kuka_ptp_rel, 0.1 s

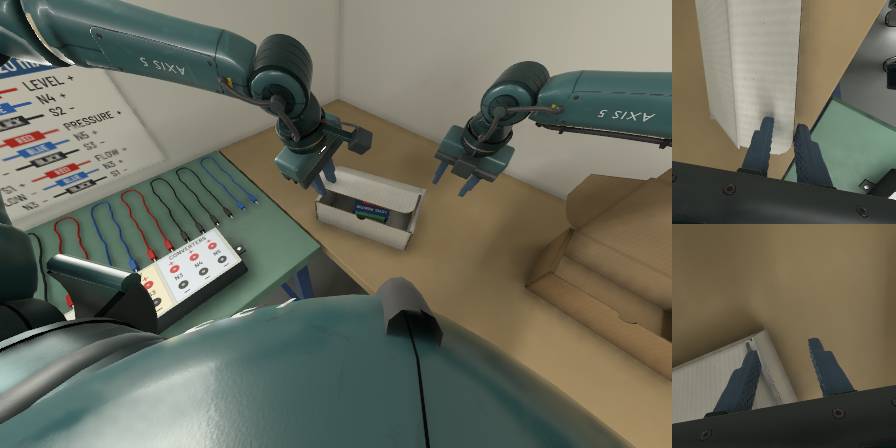R joints 107 33 -110 96 -89 71 84, 528 -137 127, 24 1 -97, -35 -93 -9, 50. L joints 120 41 -113 123 -88 66 -31, 420 117 168, 30 -12 -95, -88 36 -32, 22. Torso joints 397. Base. Head 14 52. Camera 102 17 459, 60 15 -78, 24 -97 0

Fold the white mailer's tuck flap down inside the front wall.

R: PTP_REL {A1 -1.54, A2 -5.11, A3 0.32, A4 -6.76, A5 1.24, A6 1.03, A7 -1.34}
L: PTP_REL {A1 0.28, A2 0.18, A3 -1.06, A4 1.08, A5 -1.68, A6 -1.06, A7 1.32}
L: GRIP(22.0)
